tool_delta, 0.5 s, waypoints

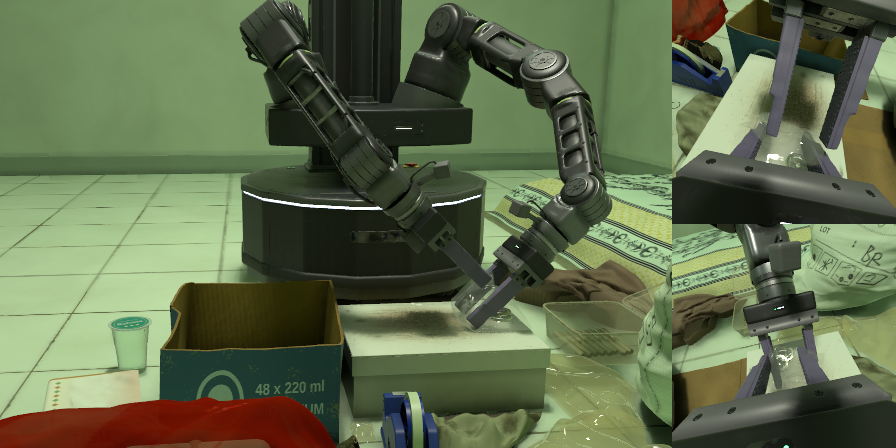R 234 331 1149, 71 70 8, 12 0 -99, 46. L 224 393 1137, -70 71 -8, -12 0 99, 59. Camera 511, 0 21 98, 100 -1 0

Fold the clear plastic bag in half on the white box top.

R500500500 L498501502500500500501
